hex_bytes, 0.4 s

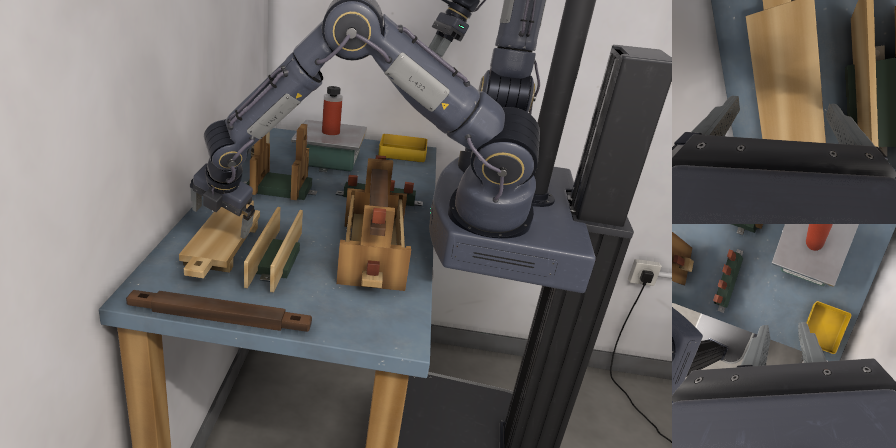R 291 313 1664, -42 90 -12, -27 0 96, 36. L -204 567 1099, -13 89 43, 89 30 -34, 110. Base. Camera 647, 3 46 89, 100 -7 0

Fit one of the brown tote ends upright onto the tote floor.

800800800800800800AD08A880D7718DA6A4B50005800800800
